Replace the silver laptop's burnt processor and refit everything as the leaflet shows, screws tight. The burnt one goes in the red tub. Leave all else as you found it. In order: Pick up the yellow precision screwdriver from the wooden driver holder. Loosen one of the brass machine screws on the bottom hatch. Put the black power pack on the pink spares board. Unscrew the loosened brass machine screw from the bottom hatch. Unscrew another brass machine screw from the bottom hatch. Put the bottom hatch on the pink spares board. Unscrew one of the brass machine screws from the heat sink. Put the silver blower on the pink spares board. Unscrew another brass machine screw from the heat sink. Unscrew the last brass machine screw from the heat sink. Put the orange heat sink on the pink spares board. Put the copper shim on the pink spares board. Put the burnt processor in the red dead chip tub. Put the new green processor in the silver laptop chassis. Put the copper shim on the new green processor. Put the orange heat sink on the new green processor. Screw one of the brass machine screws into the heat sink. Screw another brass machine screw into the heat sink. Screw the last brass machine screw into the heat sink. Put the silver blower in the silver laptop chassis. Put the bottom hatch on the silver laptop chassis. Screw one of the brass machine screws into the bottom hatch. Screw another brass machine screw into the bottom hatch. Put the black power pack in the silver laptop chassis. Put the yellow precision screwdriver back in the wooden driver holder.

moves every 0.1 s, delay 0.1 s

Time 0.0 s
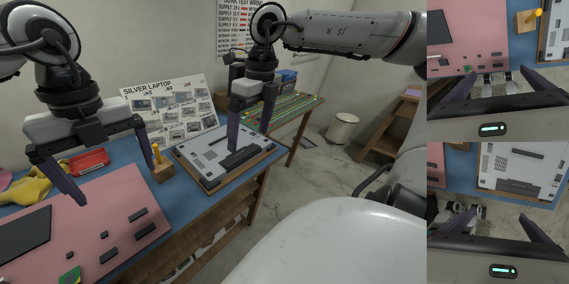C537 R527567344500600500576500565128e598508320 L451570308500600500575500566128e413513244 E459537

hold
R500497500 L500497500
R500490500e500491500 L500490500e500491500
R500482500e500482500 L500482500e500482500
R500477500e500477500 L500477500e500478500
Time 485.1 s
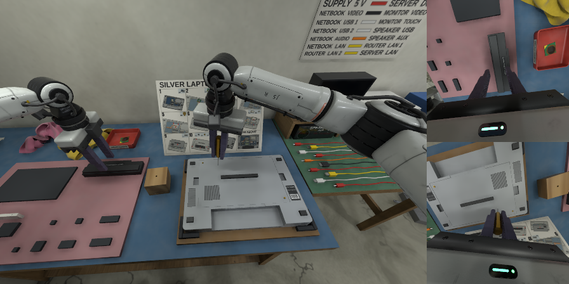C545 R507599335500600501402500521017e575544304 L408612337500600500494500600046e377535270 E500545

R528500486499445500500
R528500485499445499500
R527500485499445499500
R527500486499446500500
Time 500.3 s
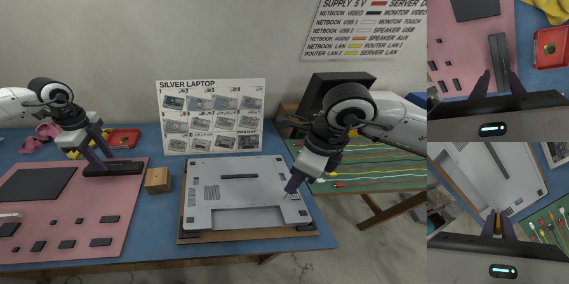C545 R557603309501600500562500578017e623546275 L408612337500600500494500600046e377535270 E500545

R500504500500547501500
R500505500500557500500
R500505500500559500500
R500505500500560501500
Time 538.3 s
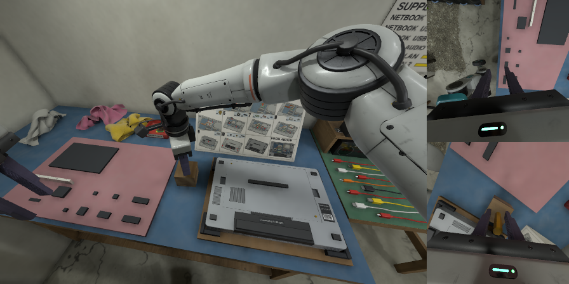C545 R478613333500600500469500595040e541520300 L409582288500600500495500600040e364536231 E500545

R500481500
R500467500
R500459500
R501457500499500500540
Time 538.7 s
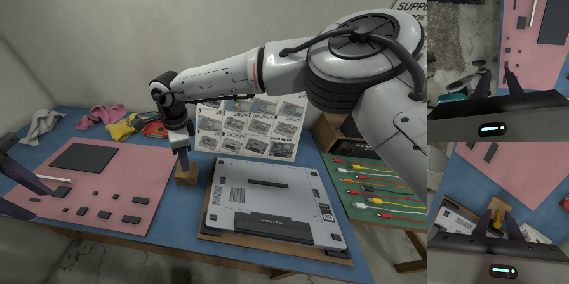C545 R478605333500600501469499595040e542516299 L409583288500600500495500600040e364536231 E500545

R503458499
R512465495
R529477487
R545486481
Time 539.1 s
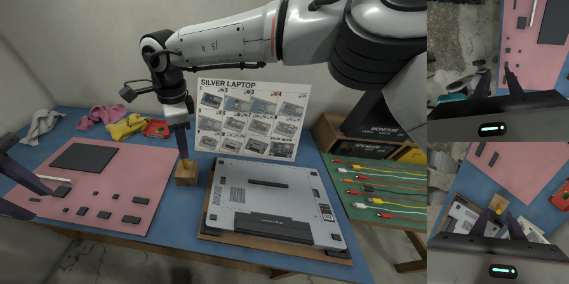C545 R480587332500600500469500595059e545507297 L409583288500600500495500600040e364536231 E500545

R554490477500500500500
R557492476
R558493475
R558493475
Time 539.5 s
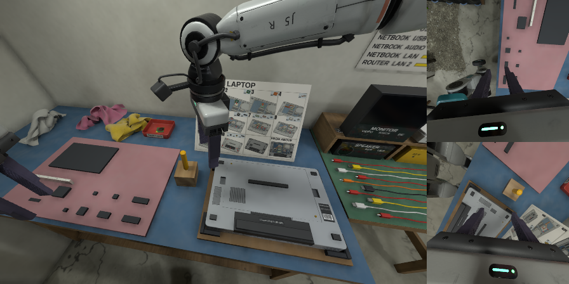C545 R502582323499600501469499595080e569496293 L409583288500600500495500600040e364536231 E500545

R558493475
R559493475
R559493475
R556493476e550503465
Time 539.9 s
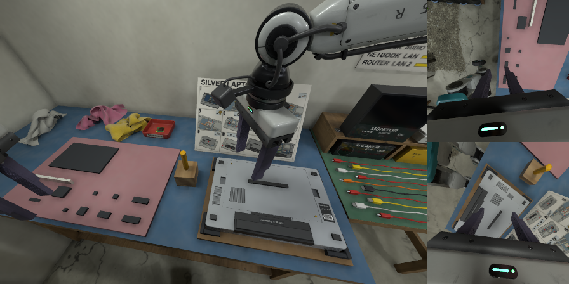C545 R527579312499600501469499595080e595493283 L409583288500600500495500600040e364536231 E500545

R551494478
R543495481
R533497486
R522498491
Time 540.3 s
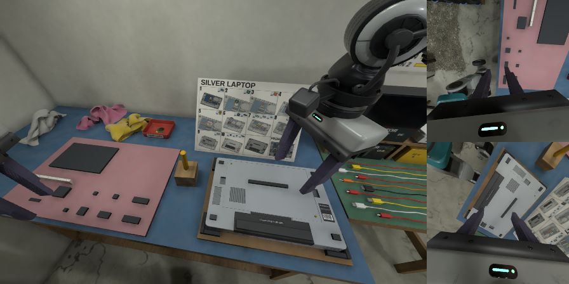C545 R549576302499600501469499595080e615497268 L409583288500600500495500600040e364536231 E500545

R511499496
hold
hold
hold
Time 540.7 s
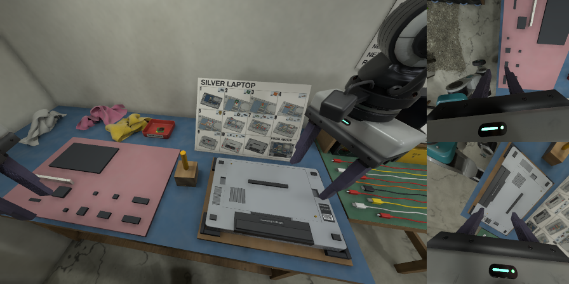C545 R555575300500600500469499595080e620499263 L409583288500600500495500600040e364536231 E500545

hold
hold
hold
hold
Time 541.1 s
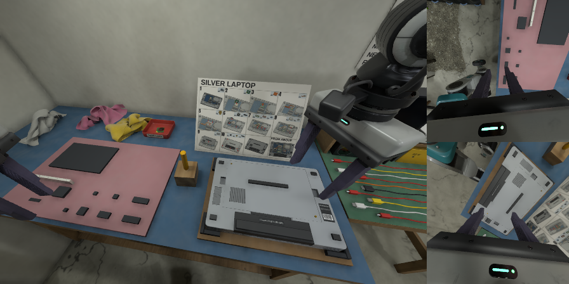C545 R555575300500600500469500595080e620499263 L409583288500600500495500600040e364536231 E500545

hold
hold
hold
hold
